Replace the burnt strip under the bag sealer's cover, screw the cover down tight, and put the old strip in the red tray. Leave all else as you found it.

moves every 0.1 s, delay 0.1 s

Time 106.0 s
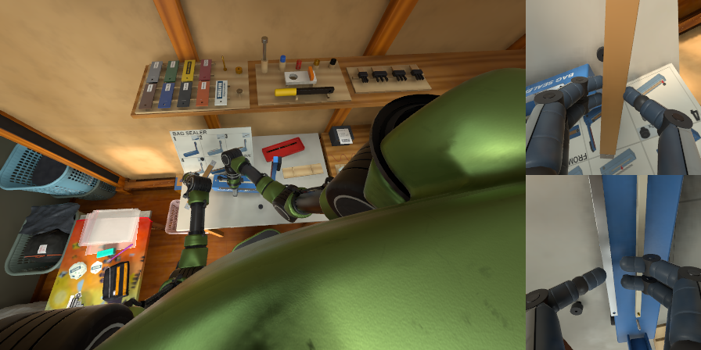C566 R467726333501600510505490599014t500484630i512515630m488515631e527647287 L419712333494597523412484544020t500519644i512482646m488482646e446650226 E473566

R500510497504500500500
R501509498
R500508499
R501506499
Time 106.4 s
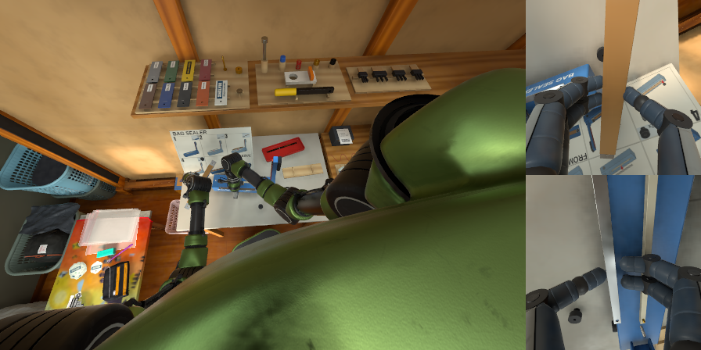C566 R467729333501599512505488599014t500484630i512515630m488515631e528647287 L419712333494597523412484544020t500519644i512482646m488482646e446650226 E473566

R500504499
hold
R501501499
hold
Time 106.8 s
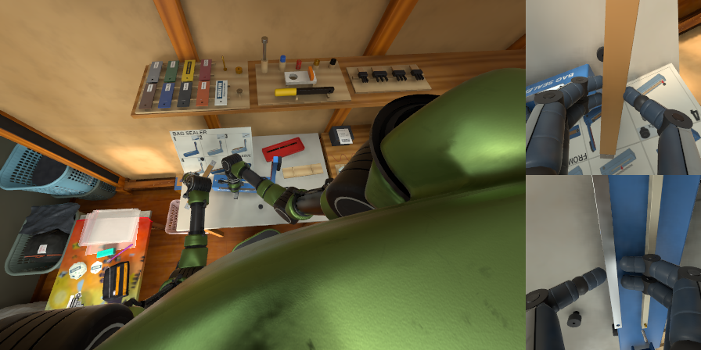C566 R467730333501599512505488599014t500484630i512515630m488515630e527647287 L419712333494597523412484544020t500519644i512482646m488482646e446650226 E473566

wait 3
R500500499
hold
hold
R500500500
R501500501
hold
R501500501i500500501
Rm500501501
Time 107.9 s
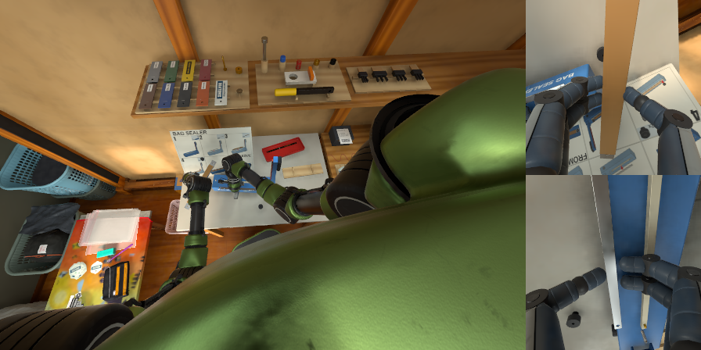C566 R467731333501599512505488599014t500484630i512514630m488514630e527647287 L419712333494597523412484544020t500519644i512482646m488482646e446650226 E473566

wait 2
Rt500505500i500496501m500497501
Rm500495501
Rt500505499i500495500m500495500
Rt500505500i500495500m500495500
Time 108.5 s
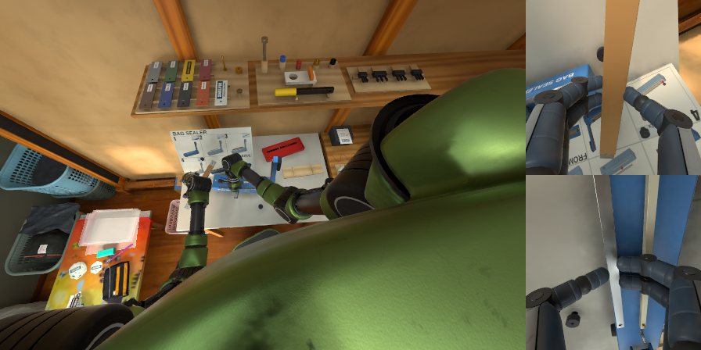C566 R467730333501599512505488599006t500488630i512511631m488511631e527646287 L419712333494597523412484544020t500519644i512482646m488482646e446650226 E473566

Rt500502499i500499499m500499499
Rt500504498i500498499m500498499
Rt500503497i500498498m500498498
hold
Rt500502499
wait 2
R500498499
R500494499
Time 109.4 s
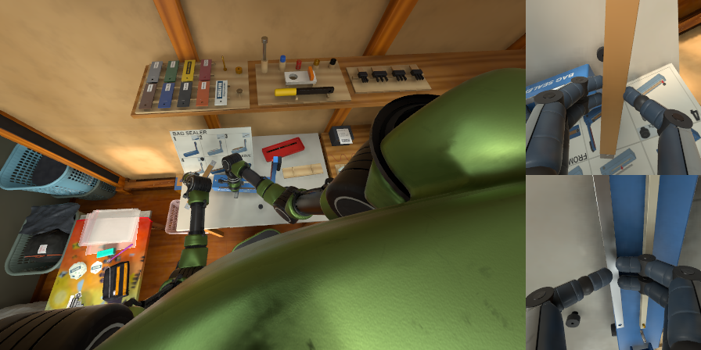C566 R467730333501599512505488599004t500490628i512511630m488511631e527647287 L419712333494597523412484544020t500519644i512482646m488482646e446650226 E473566

R500490499t500503499i500496498m500496498
R501487500
R501488504498500500500t500504497i500496498m500496498
R501490510496501500500t500505497i500496498
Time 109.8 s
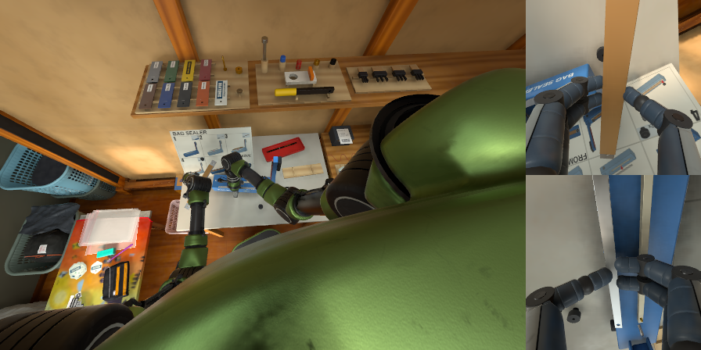C566 R467727333501599512505488599002t500490628i512510630m488510630e528647287 L419712333494597523412484544020t500519644i512482646m488482646e446650226 E473566

R501494515494501500500i500496498m500496498
R501497518493501500500
R501499519493501500500t500505497i500496498m500496498
R501499519493501500500
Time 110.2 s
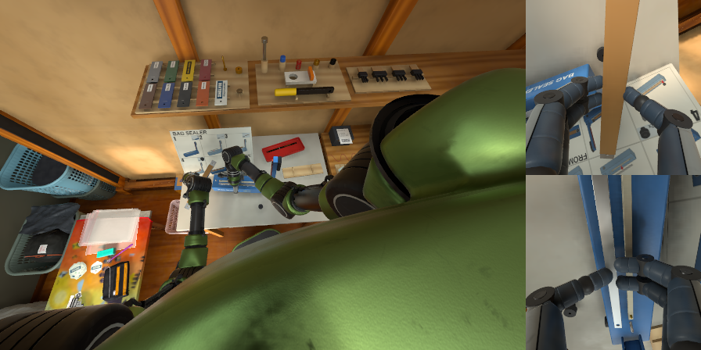C566 R467726339501600504506496600002t500491628i512509630m488509630e524644293 L419712333494597523412484544020t500519644i512482646m488482646e446650226 E473566

R501499513
hold
hold
hold
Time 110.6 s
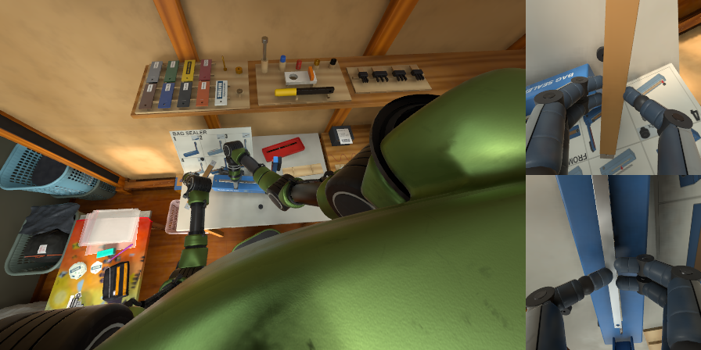C566 R467726342501600500507500600002t500491628i512509630m488509630e522643297 L419712332494597523412484544020t500519644i512482646m488482646e446650226 E473566

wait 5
R500499499
hold
hold
R500501501500499501500
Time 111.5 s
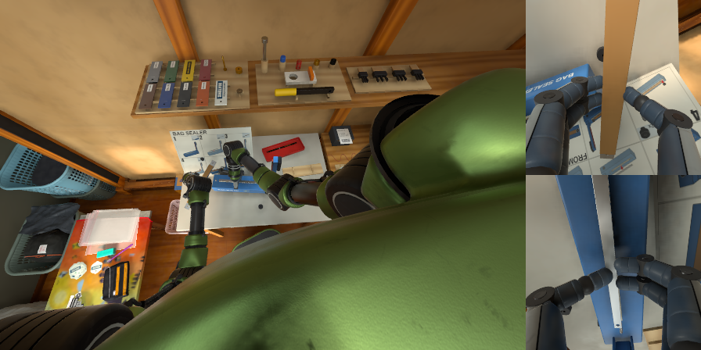C566 R467726342501600500507500600002t500491628i512509630m488509630e522643298 L419712332494597523412484544020t500519644i512482646m488482646e446650226 E473566

R500503501500499502500
R501504501
R501505500
R501505500
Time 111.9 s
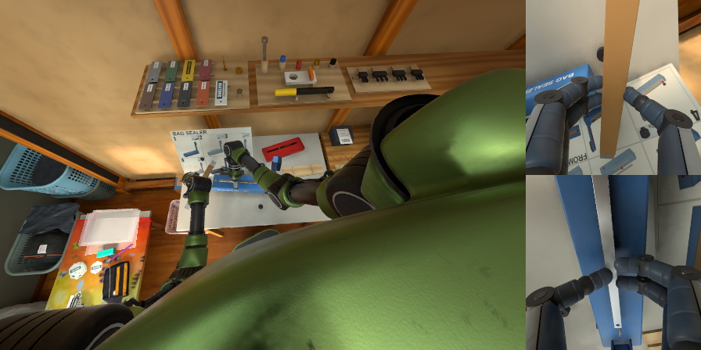C566 R467727343500600500506500600002t500491628i512509630m488509630e521642298 L419712332494597523412484544020t500519644i512482646m488482646e446650226 E473566

R500504500
R500503499
hold
hold
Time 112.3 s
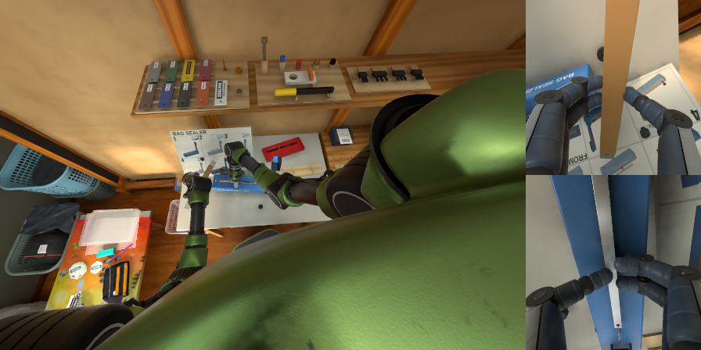C566 R467728343500600500506500600002t500491628i512509630m488509630e521642299 L419712332494597523412484544020t500519644i512482646m488482646e446650226 E473566

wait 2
Rt500502498i500499499m500499499 Lt500471485i500525488m500525488
Rt500496500i500504500m500504500
Rt500492501i500507501m500507501
Rt500491502i500507501m500507501
hold
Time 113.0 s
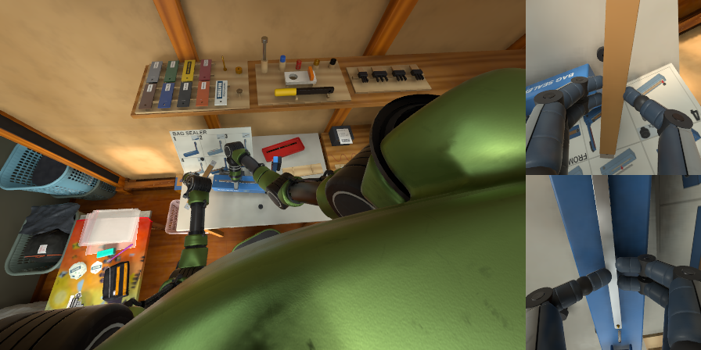C566 R467728343500600500506500600011t500486628i512514630m488514630e521642299 L419712332494597523412484544019t500519644i512482646m488482646e446650226 E473566

hold
Rt500499500
hold
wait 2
R501496499
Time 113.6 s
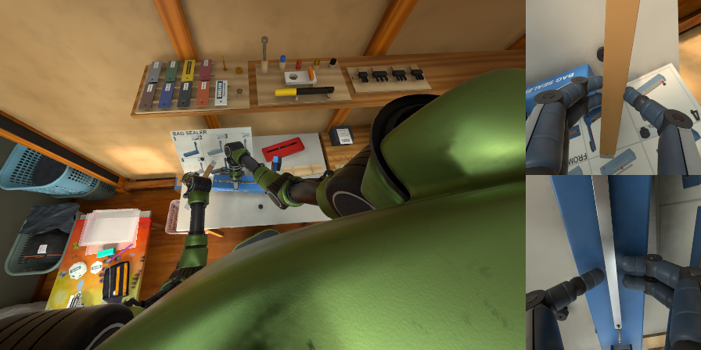C566 R467728343500600500506500600018t500482629i512517631m488517630e521642299 L419712332494597523412484544019t500519644i512482646m488482646e446650226 E473566

R500490499
R496480499
R490471499500501500500
R478468500500503500500
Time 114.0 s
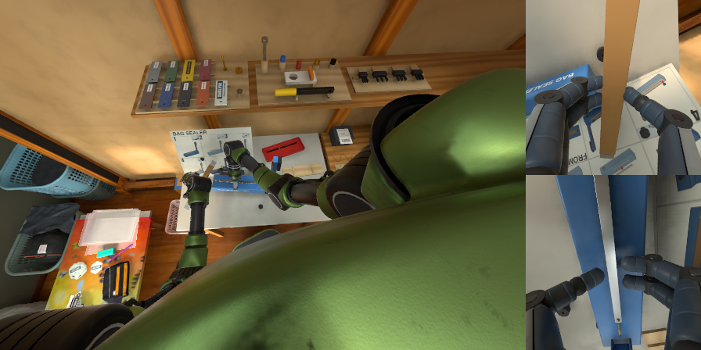C566 R466723343499600500506500600018t500482629i512517631m488517630e522643297 L419712332494597523412484544019t500519644i512482646m488482646e446650226 E473566

R469471499500505500500
R473481499
R485490499
hold
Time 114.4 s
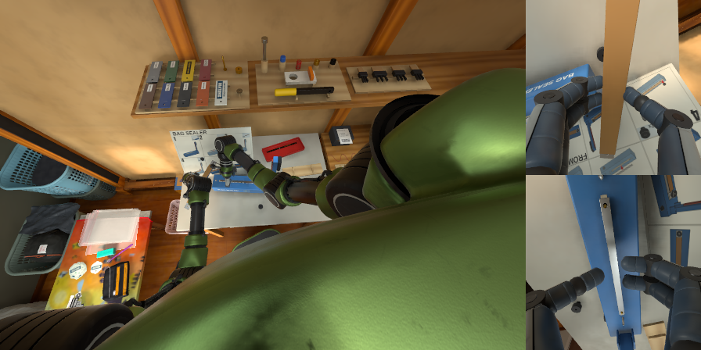C566 R458716343500600500511500599018t500482629i512517631m488517630e518641299 L419712332494597523412484544019t500519644i512482646m488482646e447650226 E473566

hold
R501499499
hold
hold
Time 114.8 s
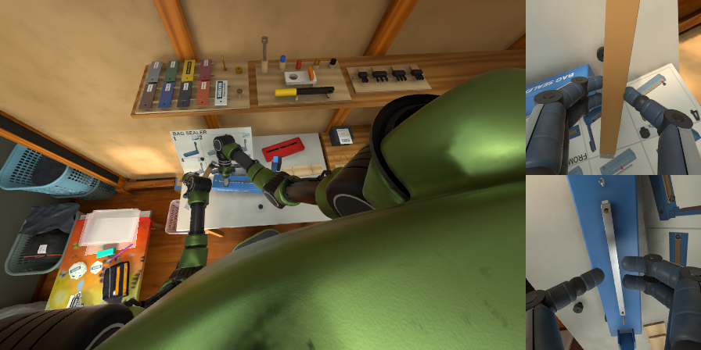C566 R457716343500600500511500599018t500482629i512517631m488517630e518641299 L419712332494597523412484544019t500519644i512482646m488482646e446650226 E473566

R502487507505504502500
R506475516512508503500
R514465528519512506500
R523462535523515508500 L503498500500501500500
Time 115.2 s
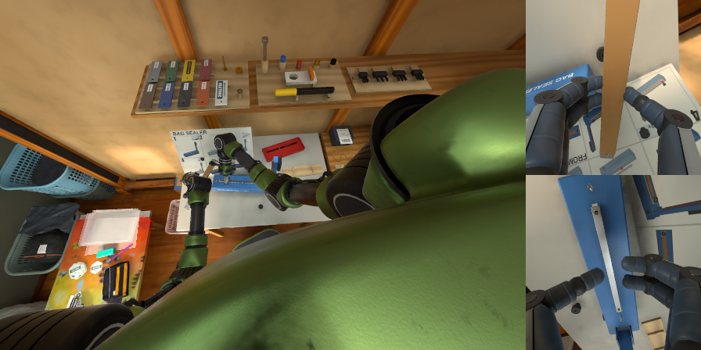C566 R460708349496599514520487597018t500482629i512517631m488517630e522643295 L420712332494597523412484544019t500519644i512482646m488482646e447650226 E473566

R537465538523514509500 L512494505499507501500
R550471538520511509500 L524490511497515502500
R559478535516507507500 L539491520495524502500
R564483532512505505500 L550496525494531502500
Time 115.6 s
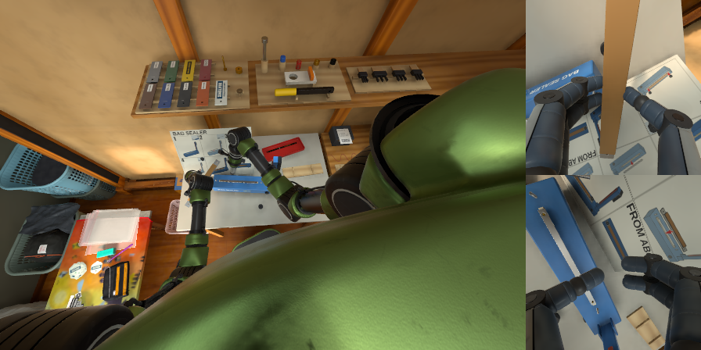C566 R473699361490593534533470590018t500482629i512517631m488517630e534648287 L426710336495598521419484556019t500519644i512482646m488482646e447650228 E473566

R567488529510503503500 L557499525495535502500
R568491526508502502500 L560501520496537503500
R570494522507501501500 L561502509497537504500
R571497517506500500500 L560503499497538505500
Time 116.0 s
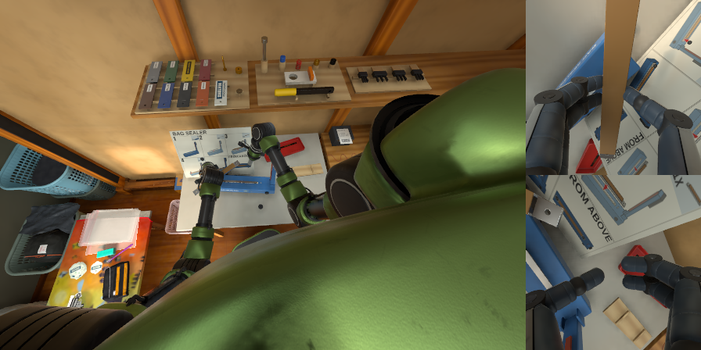C566 R495696371487589544537463585018t500482629i512517631m488517630e541649281 L445710343499599516449486585019t500519644i512482646m488482646e448649232 E473566

R572502510505499498500 L555506494495537505500
R571508503503498496500 L549510495492536504500
R569516492500496492500 L540515500489533502500
R564524484498495490500 L531518504488529501500
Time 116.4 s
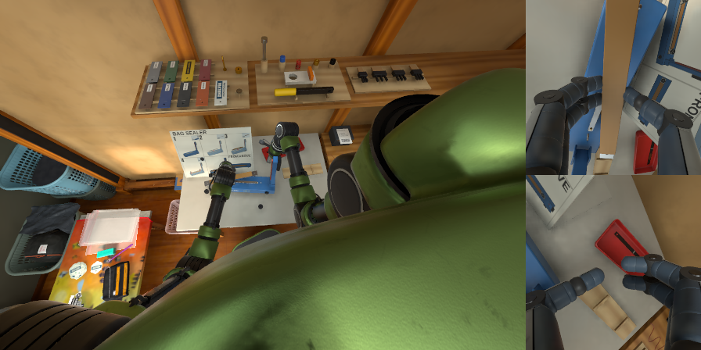C566 R519698374489588547534459585018t500482629i512517631m488517630e544650277 L462714342499600508489492599019t500519644i512482646m488482646e449649235 E473566

R556532478497494489500 L519518504491520500500
R548537476497494490500 L510517502
R535536480497495492500 L503511499
R522532485498497494500
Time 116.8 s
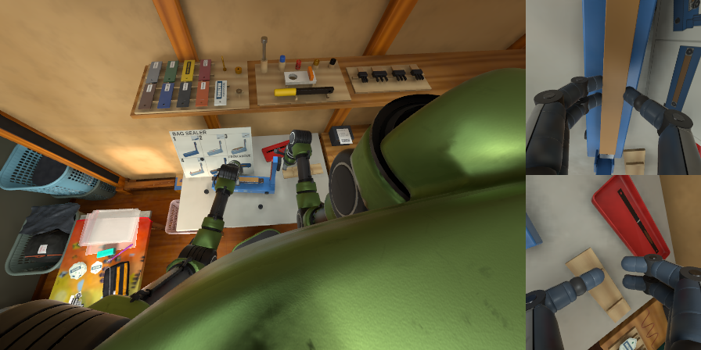C566 R536709366495590543523459588018t500482629i512517631m488517630e545650271 L467720342499600500506500600019t500519644i512482646m488482646e451647241 E473566

R511521491
R504511495
hold
hold
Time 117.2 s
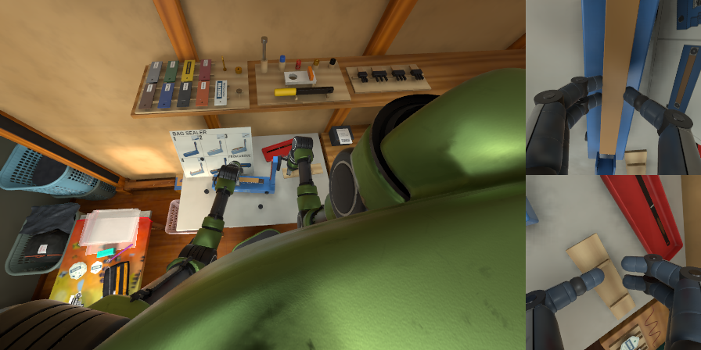C566 R539715365497590543521459589018t500482629i512517631m488517630e545650270 L467720343499600500506500600019t500519644i512482646m488482646e451647241 E473566

hold
L500499499
hold
hold
hold
R499499498
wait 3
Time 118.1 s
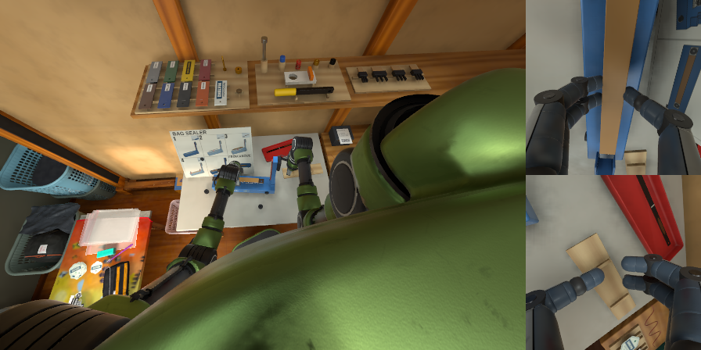C566 R539715364497590543521459589018t500482629i512517631m488517630e545650270 L467720343499600500506500600019t500519644i512482646m488482646e451647241 E473566

R500499499
L499500498
L499502498
L499504498
L499505498
L499505498
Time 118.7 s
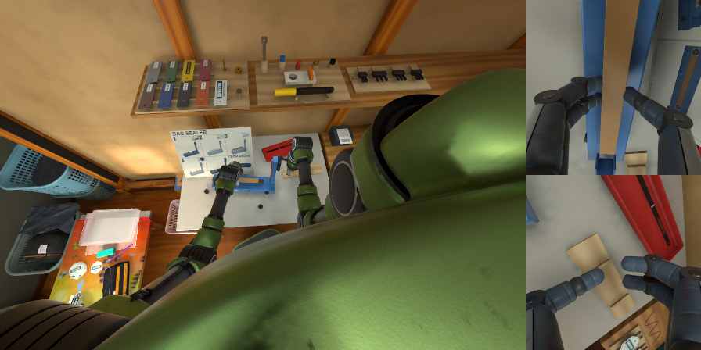C566 R539715364497590543521459589018t500482629i512517631m488517630e545650270 L467721342499600500506500600019t500519644i512482646m488482646e451647241 E473566

L500505498
L500505499
L500505499
L500505499
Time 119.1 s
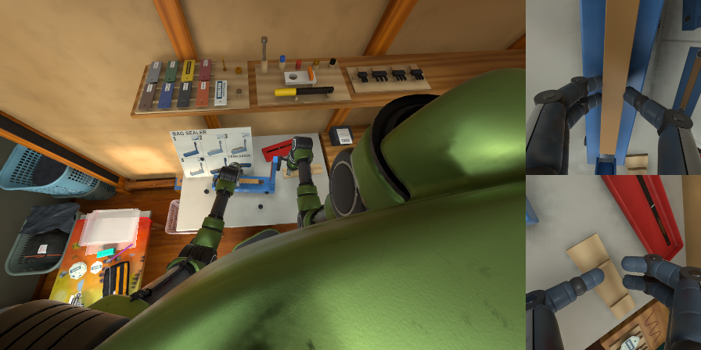C566 R539715364497590543521459589018t500482629i512517631m488517630e545650270 L467723342499600500506500600019t500519644i512482646m488482646e451647242 E473566

L500505499
L500505499
L500505499
hold
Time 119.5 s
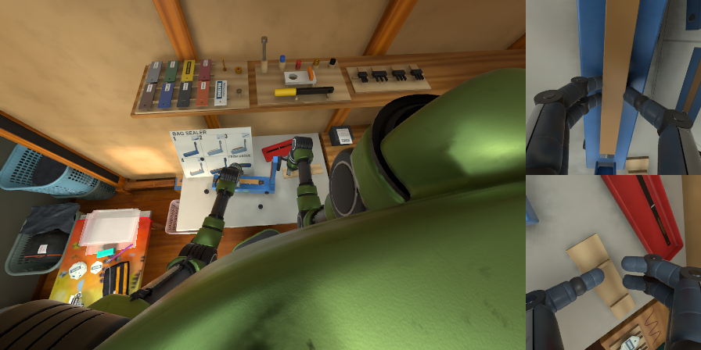C566 R539715364497590543521459589018t500482629i512517631m488517630e545650270 L467725342499600500506500600019t500519644i512482646m488482646e451647242 E473566

hold
hold
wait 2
R494487502500503502500t500496500i500505500m500505500 L499500499t500478490i500519492m500519492
R488475507500508506500t500488500i500513500m500513500 L499498499t500492497i500507498m500507498
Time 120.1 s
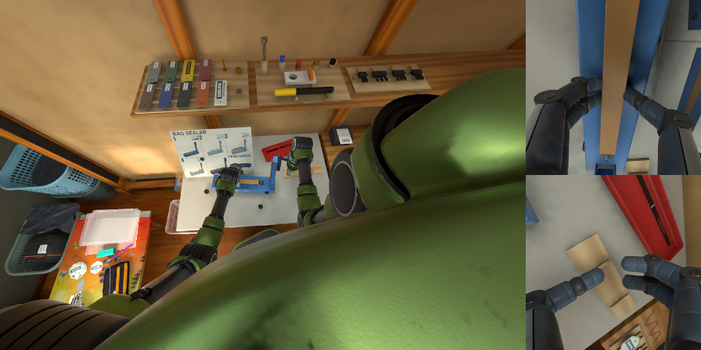C566 R539714365497590543522459589019t500481629i512517631m488517630e545650270 L467726342499600500506500600020t500519644i512482646m488482646e451647242 E473566

R477466515499516512500t500480508i500521508m500521508 L499492499t500501500i500499500m500499500
R466464521499522517500t500476516i500521515m500521515 L499485497t500502500i500498500m500498500
R456465524498525520500t500474514i500522513m500522513 L494478489505497500500t500503500i500497500m500497500
R449468523498524520500t500478508i500520508m500520508 L486475479510492500500t500503500i500497500m500497500
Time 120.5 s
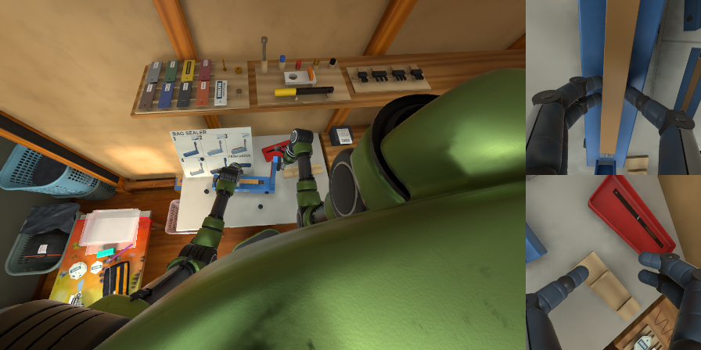C566 R529703371492590543547465581071t500455643i512542644m488542644e545650275 L466722342499600502505499600025t500522645i512480646m488480646e450648240 E473566

R443473515499517516500t500485502i500517503m500517503 L471480465517485499500i500497500m500497500
R438478506500509511500i500511501 L456487457520479498500t500502500i500497500m500497500
R435483497502500505500 L443497456519474496500t500502500
R433488490503493500500 L435504462514472495500m500498500
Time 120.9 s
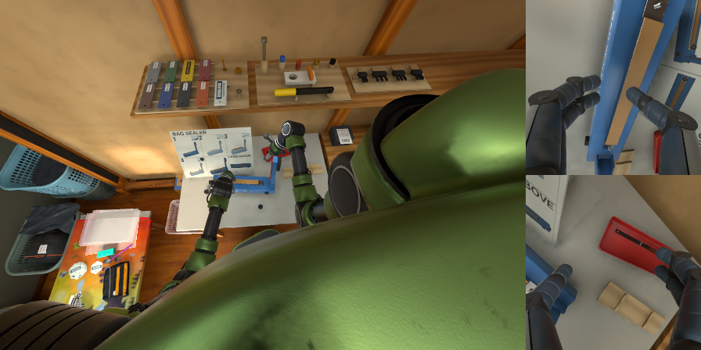C566 R509695375486589544562474574101t500440645i512558647m488559647e543649279 L454717330499598521484479597031t500524645i512476646m488476646e446650217 E473566

R434494484503487497500 L430512473507472494500t500501500i500499500
R435499480503483494500 L429518486499475495500t500501500
R439504474502480493500 L434523505488481497500t500501500
R443509468500479494500 L442526521480489498500t500501500
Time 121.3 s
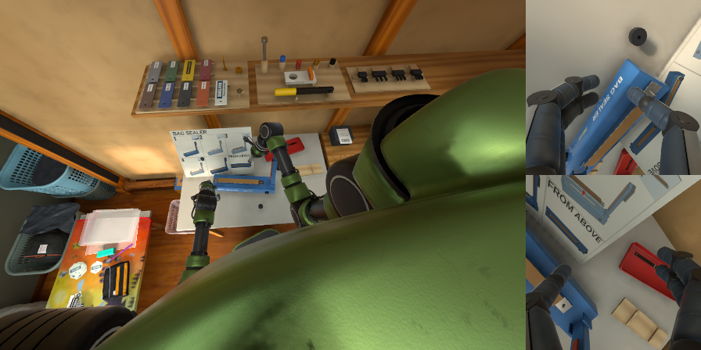C566 R487694370484588544547468582102t500440645i512559647m488559647e540649282 L431722325499597522456479587033t500526645i512476646m488475646e447650214 E473566

R454517459496478496500 L456527526478495499500t500500501
R465524453493478498500 L471525522482498499500
R478532449490479500500 L485516512489500500500
R488537449489481501500 L494507504495500500500
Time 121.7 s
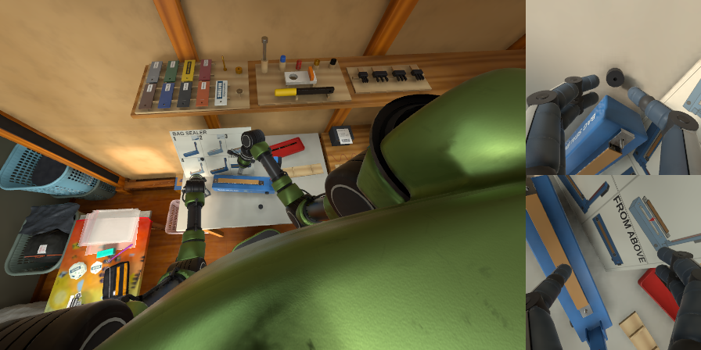C566 R474701355478591534524472593102t500440645i512559647m488559647e539649280 L420731332500600501452499588034t500526646i512476646m488475646e444649234 E473566

R495542455490485502500
R498544464492488503500 L500500499
R499541477494492502500
R499535487
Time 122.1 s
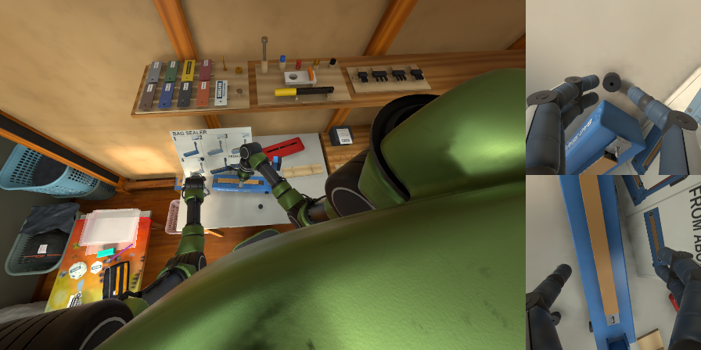C566 R472716342471594521510481598102t500440645i512559647m488559647e539649279 L419732333500600500452500588034t500526646i512476646m488475646e443648237 E473566

R500522495
R500511498
hold
hold
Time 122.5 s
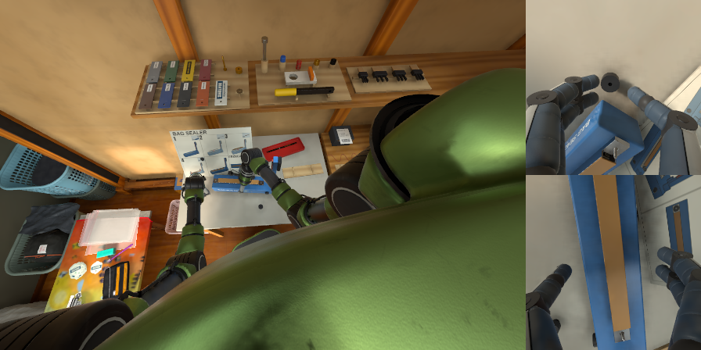C566 R472722341471594519508483598102t500440645i512559647m488559647e539649279 L419732332500600500452500588034t500526646i512476646m488475646e444648236 E473566

hold
hold
hold
hold
R501499500 L500499500
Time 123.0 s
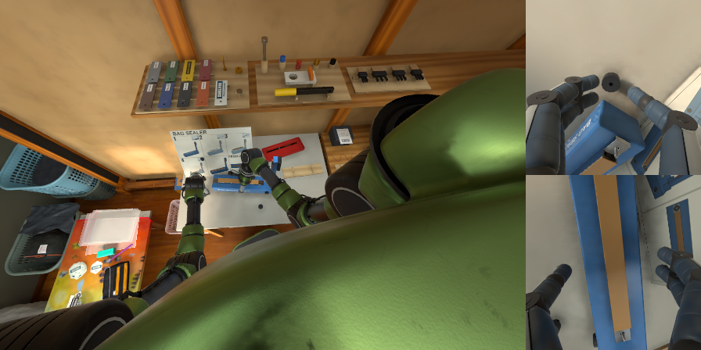C566 R472722341471594519508483598102t500440645i512559647m488559647e539649279 L419732332500600500452500588034t500526646i512476646m488475646e444648237 E473566

R501499500
hold
L501499499
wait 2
R500510499 L501508499t500499500i500501500m500501500
R499519499500499501500 L502516499
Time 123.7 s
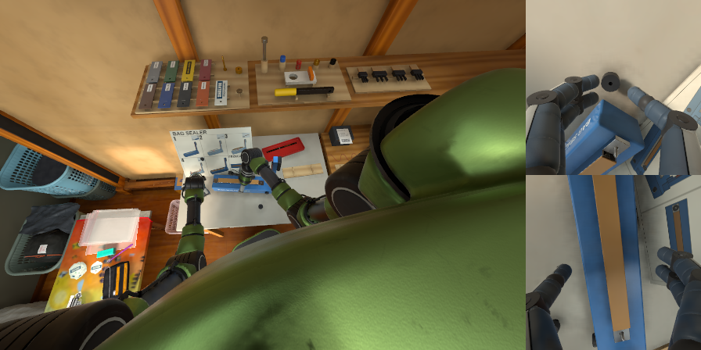C566 R472722341471594519508483598102t500440645i512559647m488559647e539649279 L419732333500600500452500588034t500526646i512476646m488475646e444648237 E473566

R498525500 L502520499
R497525501 L501517499
R496523502
R495520502 L500504499
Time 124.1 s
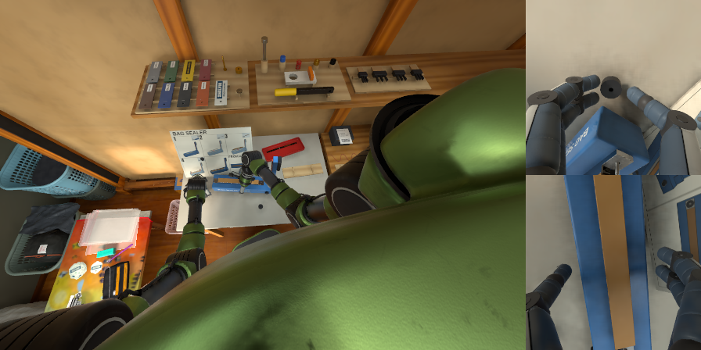C566 R471730341470594518508483598102t500440645i512559647m488559647e537649282 L419738332500600499452501588032t500525646i512476646m488476646e443648239 E473566

L500501499501500500500
R499506500 L501500499
hold
hold
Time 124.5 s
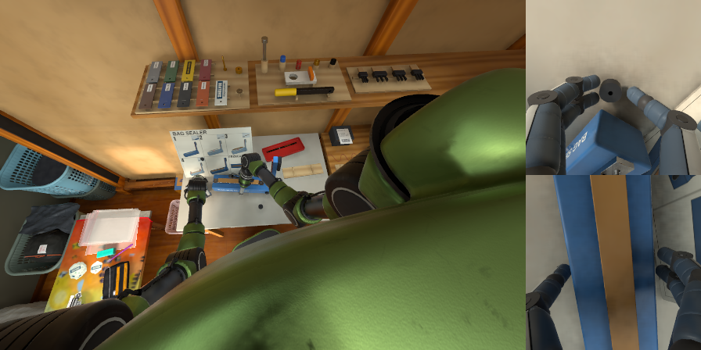C566 R470734342470594518508483598102t500440645i512559647m488559647e536648283 L419739332500600500452500588032t500525646i512476646m488476646e443648239 E473566

hold
Rt500505500i500496500m500496500 Lt500495500i500503500m500504500
Ri500495500m500495500 Li500504500
Rt500506500i500495500m500495500 Lt500495500m500504501
Rt500506500i500495500m500495500 Lt500495500i500504500m500504500
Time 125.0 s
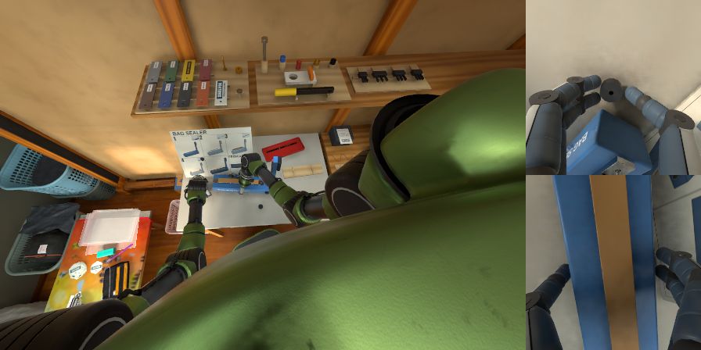C566 R470734342470594518508483598094t500444645i512555647m488555647e535648284 L420739332500600500452500588025t500521646i512479646m488479646e443648239 E473566

Rt500506500i500495500m500495500 Lt500495500i500504501m500505500
Rt500506500i500495500m500495500 Lt500495500m500506500
Rt500501500i500495500m500495500 Lt500497499i500501500m500502500
Ri500495500m500495500 Lt500493497i500505498m500505498
